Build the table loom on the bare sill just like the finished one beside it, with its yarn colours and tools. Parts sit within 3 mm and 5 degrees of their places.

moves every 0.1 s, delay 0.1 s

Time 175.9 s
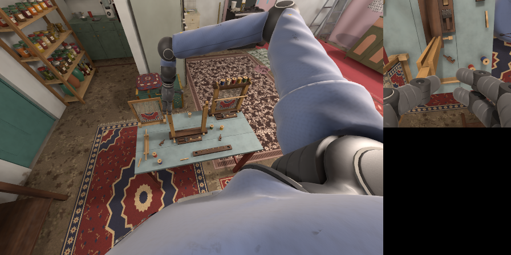C553 R459645390484599498497498400018t500479677i515521678m485519678e576532393 E477553

R500564483494531506500t500504499i500498499m500497499
R499569487493530505500t500507497i500494498m500494498e512554496
R498568489493529506500t500501500i500500501m500499500e512554493
R498568489493529506500t500496501i500500501m500502501e513555491
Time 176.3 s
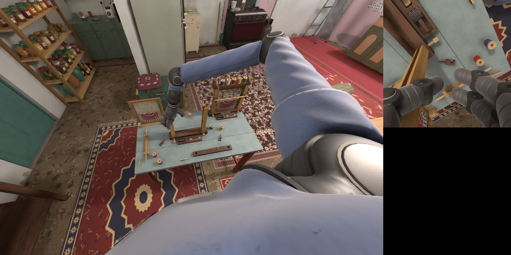C554 R459673383475597498453487413009t500485675i515517676m485515677e581553392 E477553

R499568490493529506500t500495502e514555488
R499568490493528506500e513554486
R499568490492528507500e513554483
R499567491492527507500e512554481
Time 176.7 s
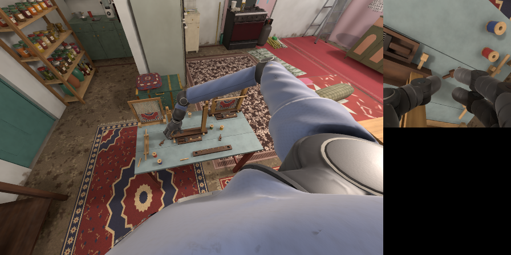C554 R458707378466594499420471448016t500480676i515518678m485518678e586582386 E477553

R499564493492525506500e509551480
R499554497494518505500e504541483
R498543501497511503500e500530488
R498530504499506502500e497519493
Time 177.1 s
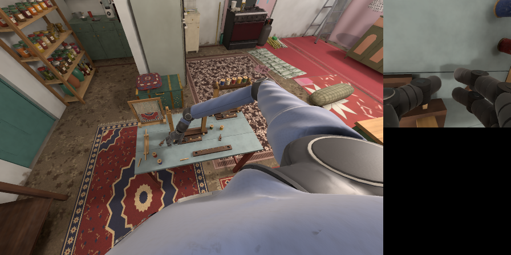C554 R457730378461592500411462475016t500480676i515518678m485518678e586599380 E477553

R499517504e498511496
R500507503
hold
hold
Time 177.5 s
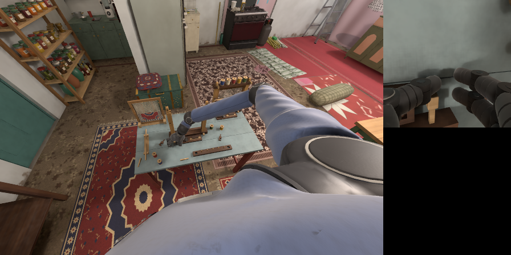C554 R457735379460592501411461477015t500481676i515518678m485518678e586602379 E477553

hold
R499498501
R499497503501500500500
R498497504
R498498505
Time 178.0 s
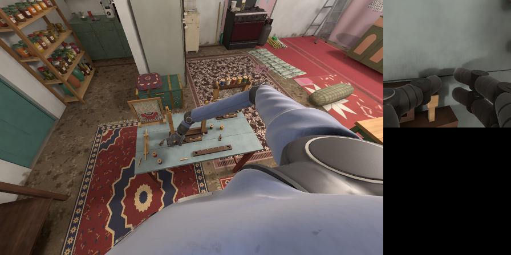C554 R456735380460591501411461477016t500480676i515518678m485518678e586601379 E477553

R499498505
R499498505
R498498505
R498498504
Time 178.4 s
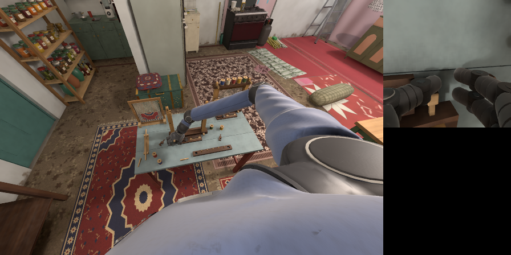C554 R456735383460591501411461477016t500480676i515518678m485518678e585601379 E477553

R498498504
R498498504
R499498504
R499498505
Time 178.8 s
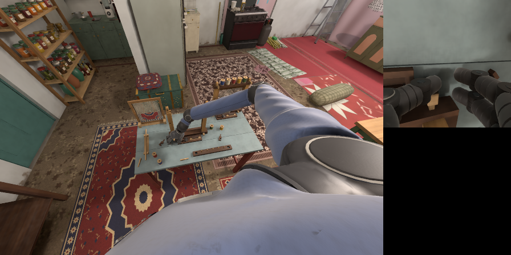C554 R455734385459591501411461477016t500480676i515518678m485518678e584601379 E477553

R499498505
R498498505
R498498504
R498498505
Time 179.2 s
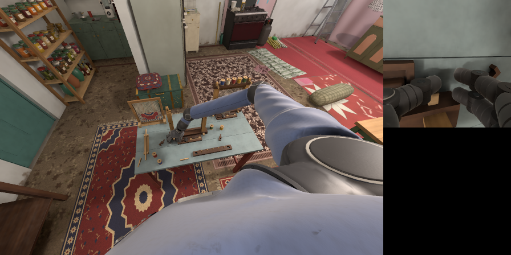C554 R455734387460591501411461477016t500480676i515518678m485518678e584601380 E477553

hold
R500499499500500500500
hold
R499499500
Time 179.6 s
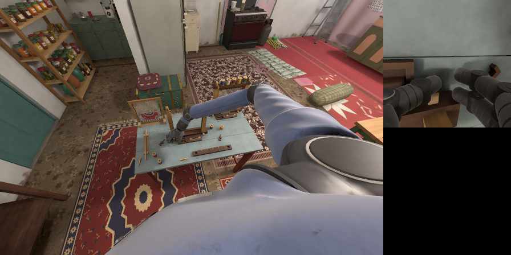C553 R455734388460592501411461477015t500481676i515518678m485518678e584601380 E477553

hold
Rt500499500
R499498500501500500500
R499498499t500496500i500503500m500503500
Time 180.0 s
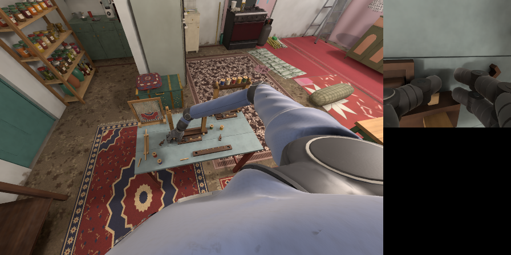C554 R455734387460592501411461477016t500480676i515518678m485518678e584601380 E477553

R501492493t500486500i500511500m500512500
R503483485t500483500i500512500
R511477485500501499500t500489500m500509500
R521475491499502498500t500498500
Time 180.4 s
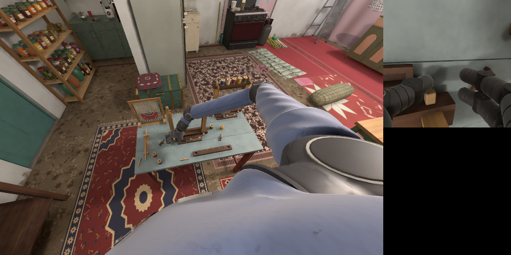C554 R456730383460592502411461477039t500466676i515528678m485528678e586600379 E477553

R539483499498504496500t500503500e528483497
R555492505497507494500e535482494
R564498508496509493500e539484490
R566499509496509493500e539484488
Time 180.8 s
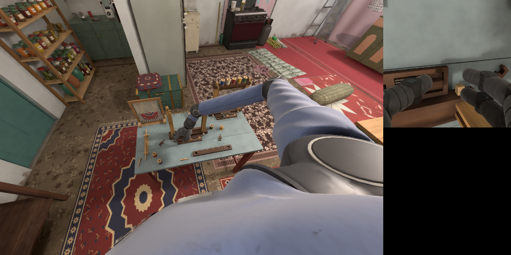C554 R476724384466594502407467486040t500468676i515531678m485531678e599592378 E477553

R566499509497509493500e536483488
R566499509497509493500e535484487
R566498509498509493500e534485485
R567498509498510492500e533486484
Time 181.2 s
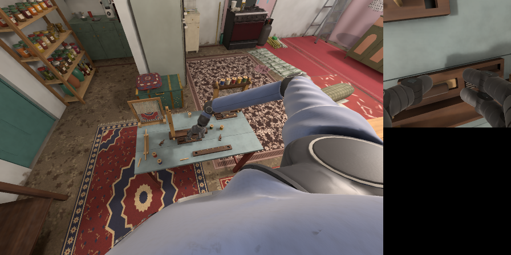C554 R505724389476597502403476501040t500468676i515531678m485531678e615585372 E477553

R566498509498510492500e530487484
R566499508498509492500e529486484
R564499508498509493500e526487484
R561499508499509493500e524489484
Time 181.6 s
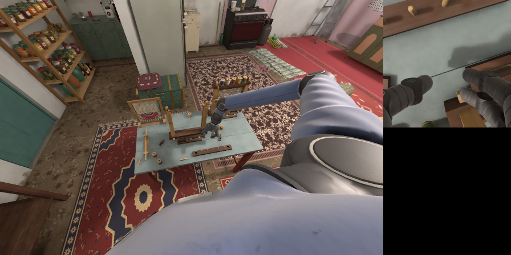C554 R538724394488599502402488518040t500468676i515531678m485531678e633577363 E477553

R554499507499508494500e519490487
R543501505499506495500
R528504504500504496500
R515507502
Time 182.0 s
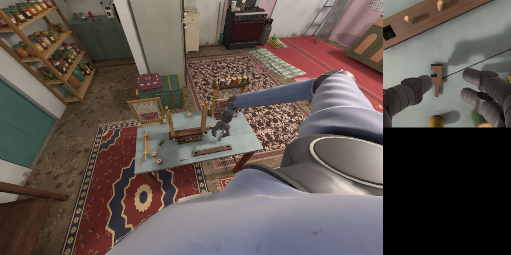C554 R557726397495600501404495527040t500468676i515531678m485531678e640574358 E477553

R506505500500501498500
hold
hold
R498510496501498500500
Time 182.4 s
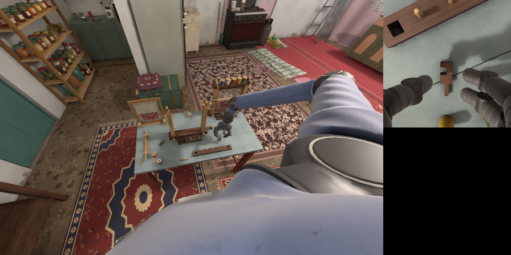C554 R559727398496600501404496528040t500468676i515531678m485531678e639575358 E477553

R498521495501497500500
R498523496
R499518498
R499510499
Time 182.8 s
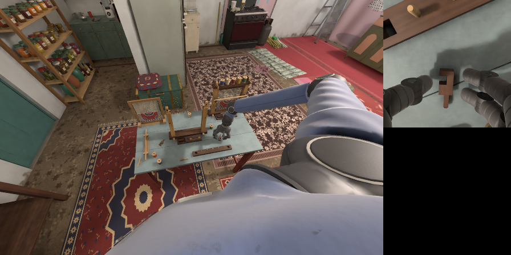C554 R559736397496600501403496526040t500468676i515531678m485531678e637578359 E477553

hold
hold
Rt500503500i500496500m500496500
Rt500504500m500495500
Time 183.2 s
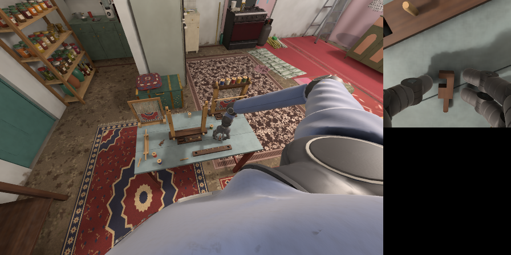C553 R559737397497600502403496526040t500468676i515531678m485531678e636580360 E477553

R500499499i500496500
Rt500504500i500496500m500495500
Rt500504500i500496500m500495500
Ri500496500m500495500
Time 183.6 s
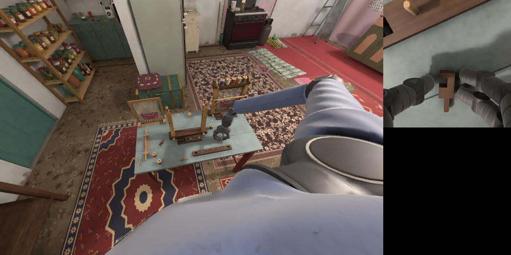C554 R559737397497600502403496526031t500471676i515526678m485525678e636580360 E477553

Rt500504500i500496500m500495500
Rt500504500i500496500m500495500
Ri500496500m500495500
Rt500504500i500496500m500495500
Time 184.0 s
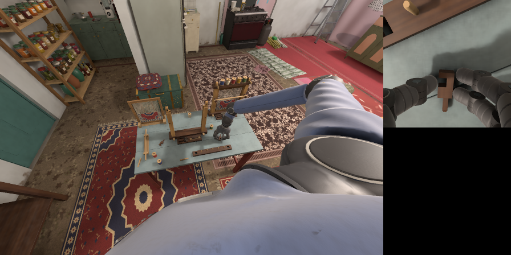C554 R559737397497600502403496526021t500475676i515520678m485518678e636580360 E477553

Rt500504500i500496500m500495500
Rt500499500i500496500m500501500
Rt500501500i500499500m500499499
Rt500505498i500498499m500495498
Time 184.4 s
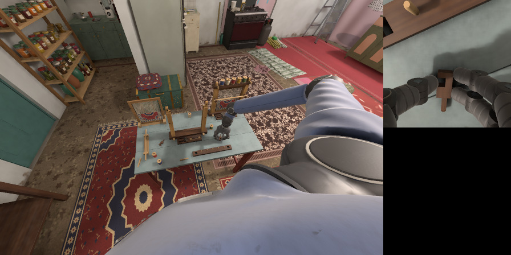C553 R559737397497600502403496526019t500476676i515517678m485517678e636580360 E477553

Rt500510497i500495498m500491497
Rt500512496i500493497m500490497
R499499498
hold
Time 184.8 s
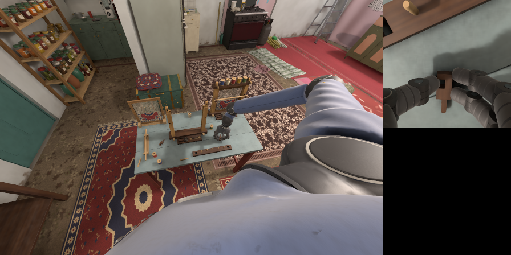C554 R559737397496600502403496526015t500478676i515516677m485515678e636580360 E477553

hold
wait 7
R498486499500499500500
R495472499500498500500e505487500
R484458498500494500500e503482503
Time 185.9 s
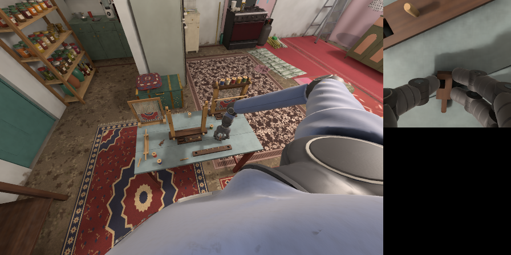C554 R558734396496600502403496525015t500478676i515516677m485515678e638577359 E477553

R473448496500489500500e499481506
R466442497499486500500e495482509
R464443497499485500500e492483511
R462444497499484499500e487483515
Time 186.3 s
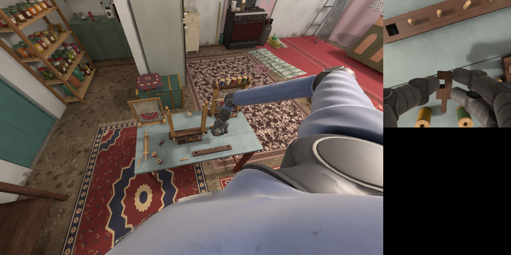C554 R549714396495600501401495511015t500478676i515516677m485515678e637570361 E477553

R464446496499485499500e485485515
R468453496499487500500e486487513
R474462498500490500500e486488512
R481472500500492499500
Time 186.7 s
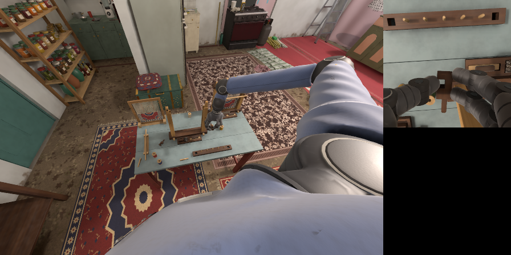C554 R533690394495600500401495487015t500478676i515516677m485515678e631562368 E477553

R486480502499494499500
R490488504499497500500
R494493505
R497496504
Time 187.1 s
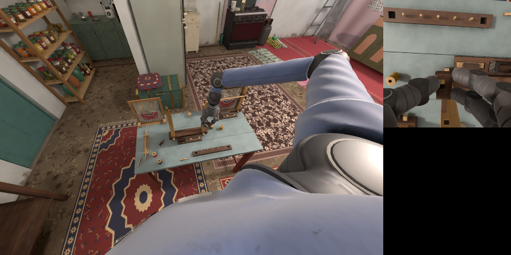C554 R528683396496600500402496480015t500478676i515516677m485515678e628560370 E477553

R498497503500499500500
hold
hold
hold
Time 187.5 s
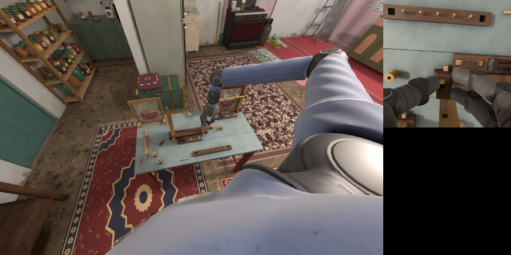C554 R527682397496600499402496479015t500478676i515516677m485515678e627560371 E477553

R498499499501500499500
R496500501502500499500
R496500502502501499500
R498499503
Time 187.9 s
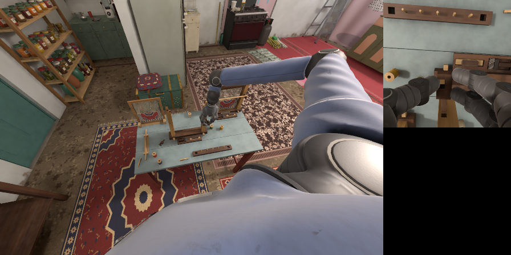C554 R526683398497600501402497479015t500478676i515516677m485515678e626560372 E477553

R499498503
R499498503
R498498503
R498499503
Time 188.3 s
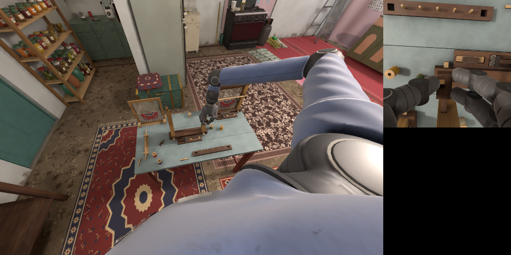C554 R526683400497600501402497480015t500478676i515516677m485515678e625560372 E477553

R498499504
R499498504
R499498504
R498499504
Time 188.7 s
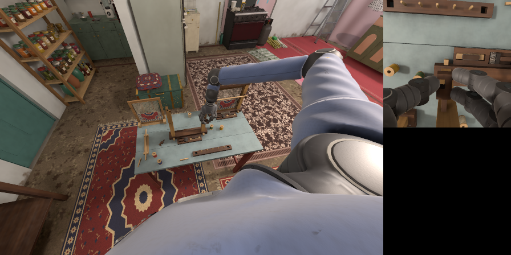C554 R525683402497600501402497480015t500478676i515516677m485515678e624560373 E477553

R498499503
R498499503
hold
R500499498
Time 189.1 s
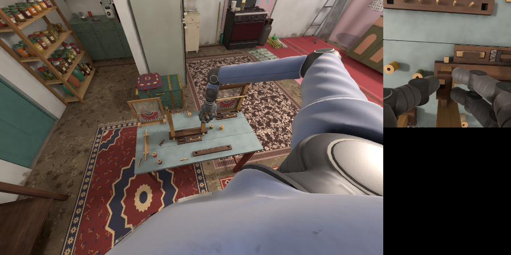C554 R525683404497600501402497480015t500478676i515516677m485515678e623561373 E477553

R501499495
R500499495
R500498496m500490496
hold
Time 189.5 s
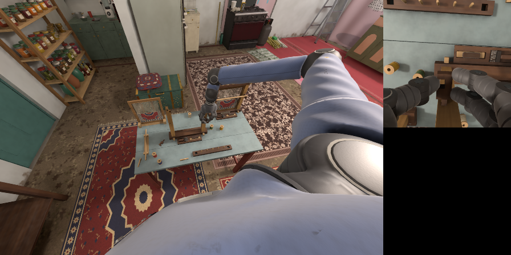C554 R525683403497600502402497480015t500478676i515516677m485515678e624561373 E477553

hold
hold
Rt500505498i500497499m500495498
Rt500501500i500499500m500500501
Rt500498500i500502500m500502500
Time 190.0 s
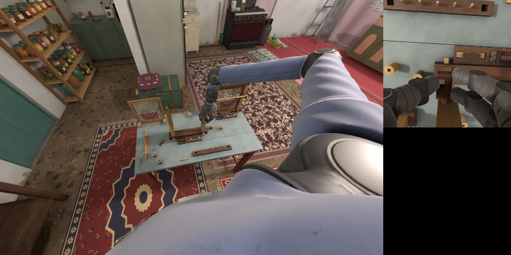C554 R525683403497600501402497480016t500477676i515516677m485516678e624561373 E477553

R499499498t500497500i500503500m500503500
Rt500496500i500504500m500504500
Rt500493500i500508500m500510500
Rt500496501i500508501
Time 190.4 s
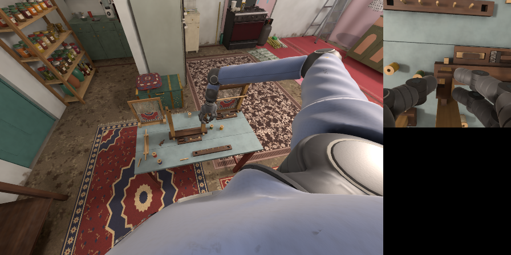C554 R525683403497600501402497480026t500473676i515521677m485521678e624561373 E477553

hold
Ri500504501
Ri500502500
hold
hold
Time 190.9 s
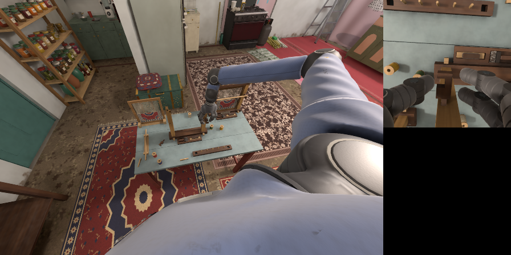C554 R525683403497600501402497480034t500471677i515527678m485527678e624561373 E477553

R502489497501500502500
R504482495502501506500
R507488495503503513500
R508498497504505520500
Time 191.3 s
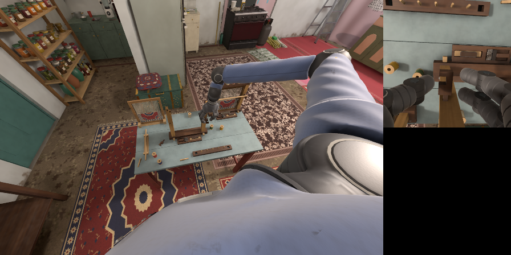C554 R526679401490599503402491481034t500471677i515527678m485527678e629559369 E477553

R510503498505506524500
R511505498505506526500
R510506498504506528500
R510506498504506529500
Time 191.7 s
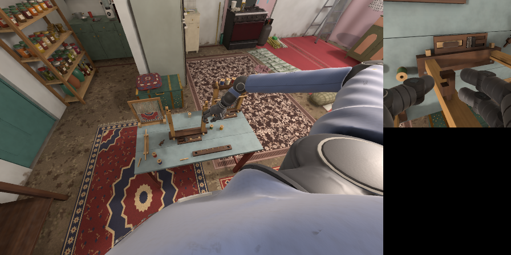C553 R528681401458590511410459488034t500471677i515527678m485527678e651560350 E477553

R510506498504505530500
R510507498504505530500
R511508499503505530500
R511509498503504531500e502514494
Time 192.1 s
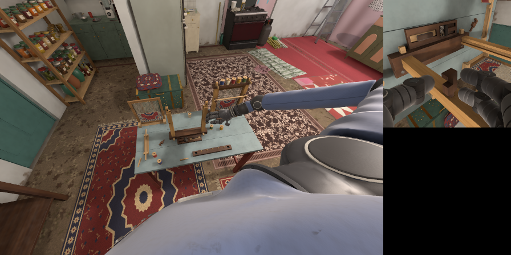C553 R531683401426564518434425492034t500471677i515528678m485527678e664560334 E477553

R510509497503503530500e493522505
R509508498502503529500
R507508497501502527500
R506508496501502524500
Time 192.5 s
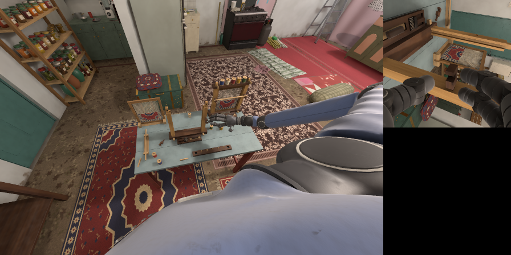C553 R535686402405523523475403494034t500471677i515528678m485527678e661573335 E477553

R504506496501501520500
R501504496501501515500
R498502498501501511500
R496501498501500508500
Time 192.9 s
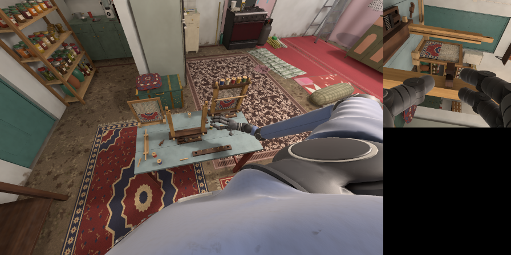C553 R536688401403501524497400494034t500471677i515528678m485527678e655587336 E477553

R495501499
R495500500500501502500
R497499500
hold
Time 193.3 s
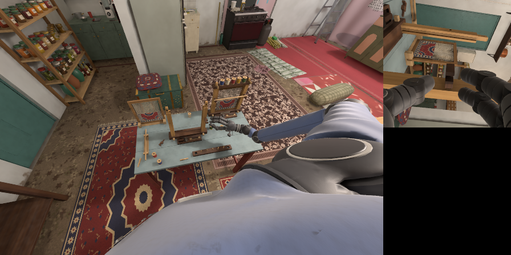C553 R535688402403497524501400494034t500471677i515528678m485527678e653591337 E477553

hold
R490496500500501501500t500501500i500499500m500499500
R481494501500502502500
R479495502
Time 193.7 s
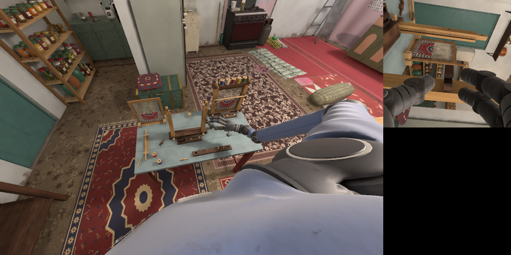C553 R532687402403496525502400494034t500471677i515527678m485527678e653592337 E477553

R482497503e492506507
R490497502e494504506
R496498500
hold
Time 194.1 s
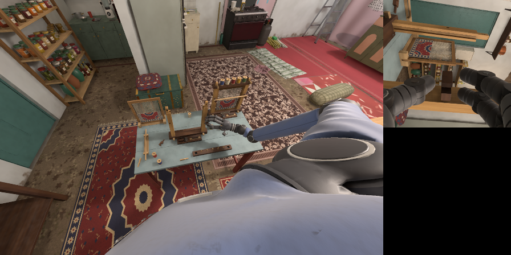C553 R526686403404495526503400494033t500472677i515527678m485526678e650593339 E477553

R500498498
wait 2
Rt500506500i500495500m500495500
hold
Rt500506500i500495500m500495500
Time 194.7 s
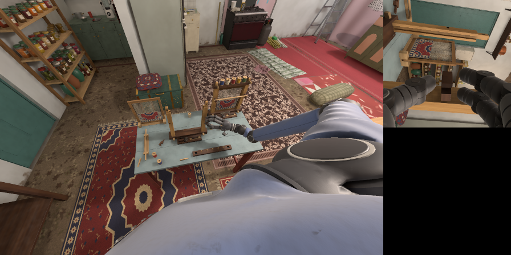C553 R526686403404495526503400494028t500474677i515525678m485524678e650593339 E477553

Rt500506500i500495500m500495500
Rt500506500i500495500m500495500
Rt500506500i500495500m500495500
Rt500506500i500495500m500495500
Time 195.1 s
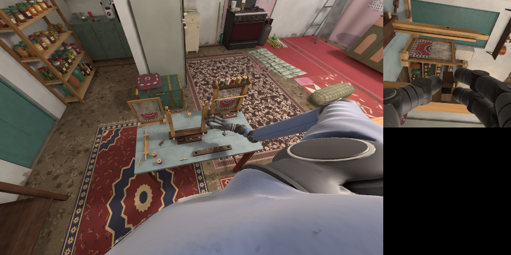C553 R526686403403495526503400494014t500482677i515519678m485518678e650593339 E477553

Rt500501500i500495500m500494500
Rt500503499i500498499m500498499
Rt500507497i500496498m500496498
Rt500511495i500495497m500494497
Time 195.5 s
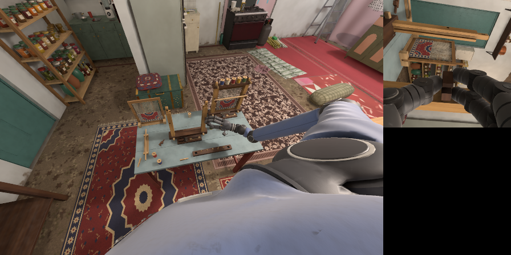C553 R526686403404495526503400494011t500483677i515517678m485516679e650593339 E477553

Rt500511495i500493497m500493497
Rm500492497
hold
hold
R500499494
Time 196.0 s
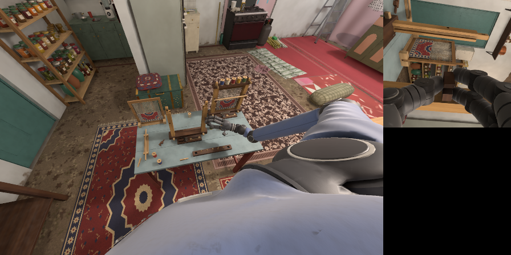C553 R526686403403495526503400494009t500485676i515517678m485516678e650593339 E477553

R501499489
R502499487
R502499487
R501498489501500498500
